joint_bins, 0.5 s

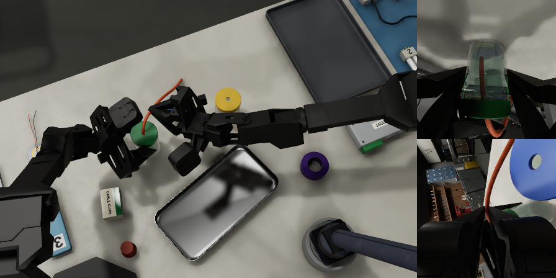R joints 73 58 42 -65 30 -9, 363 220 112, 67 66 -36, -35 -15 -93, 4. L joints 16 7 135 70 45 -125, 342 251 40, 7 -71 -71, 100 9 0, 51. Camera -62 283 959, 36 -15 -92, -39 -92 0

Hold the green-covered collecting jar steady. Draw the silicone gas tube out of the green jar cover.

123 104 128 161 134 87 0 128 128 128 128 128 128 160
